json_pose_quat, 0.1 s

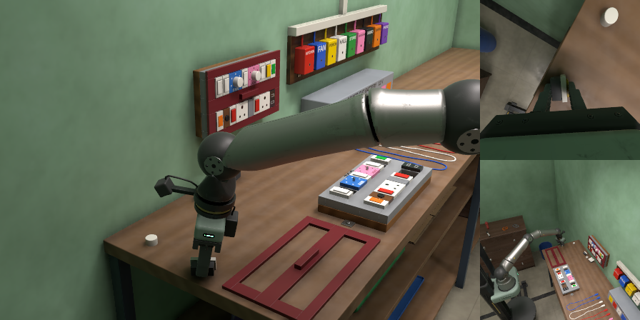R 710 326 21, 21 1 -98, 56 -82 12, 30. Base. Camera 199 909 546, 55 -74 -39, -81 -59 -1
{"arm": {"position": [0.710, 0.326, 0.021], "rotation": [0.029, 0.949, 0.297, 0.102], "gripper": 0.030}, "base": [0.000, 0.000, 0.000]}

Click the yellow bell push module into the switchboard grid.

{"arm": {"position": [0.707, 0.318, 0.039], "rotation": [0.031, 0.954, 0.280, 0.102], "gripper": 0.000}}
